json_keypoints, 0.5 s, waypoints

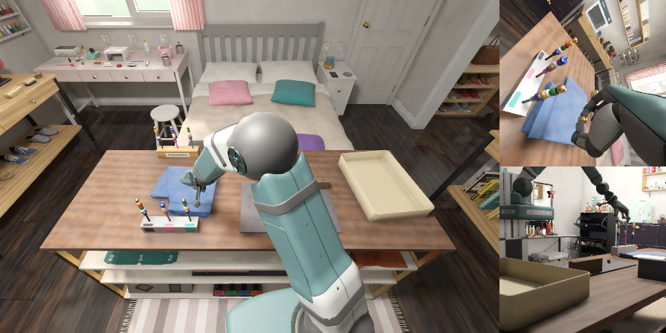R 551 288 1015, 28 -20 -94, 59 81 0, 2, tips 18 34 106, 19 58 108, 7 44 64. Base. Head -8 47. Camera -7 162 1680, 69 -10 -71, -14 -99 0
{"arm": {"points": [517.7, 311.8, 1127.3, 544.5, 278.7, 1014.6, 557.6, 296.7, 1014.6], "thumb": [17.9, 33.9, 105.9], "index": [18.8, 58.1, 107.6], "middle": [6.5, 44.4, 64.4]}, "base": [0.0, 0.0, 0.000], "head": [-0.140, 0.812]}

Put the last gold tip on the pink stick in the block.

{"arm": {"points": [481.2, 413.5, 1141.6, 513.5, 386.9, 1028.7, 522.2, 404.9, 1028.7], "thumb": [17.9, 35.9, 105.0], "index": [19.3, 55.0, 105.9], "middle": [6.5, 44.3, 64.6]}}
